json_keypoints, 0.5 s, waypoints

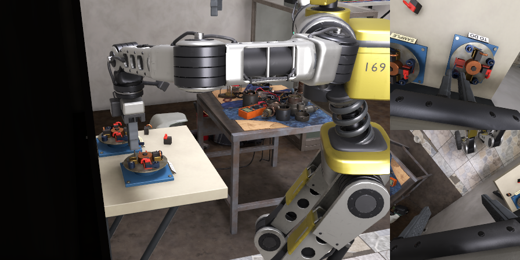R 345 -313 306, 0 0 -100, 0 100 0, 110. L 481 198 66, 0 0 -100, -45 89 0, 15. Base. Camera 168 1118 511, 16 -90 -40, -99 -17 -1
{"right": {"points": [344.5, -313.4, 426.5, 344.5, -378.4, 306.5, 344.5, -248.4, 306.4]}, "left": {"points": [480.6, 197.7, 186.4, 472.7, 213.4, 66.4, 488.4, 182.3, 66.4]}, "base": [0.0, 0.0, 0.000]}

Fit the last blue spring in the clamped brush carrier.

{"right": {"points": [344.5, -313.5, 426.4, 344.5, -378.5, 306.4, 344.5, -248.5, 306.4]}, "left": {"points": [481.2, 198.1, 167.5, 476.7, 207.1, 47.5, 485.7, 189.2, 47.5]}}
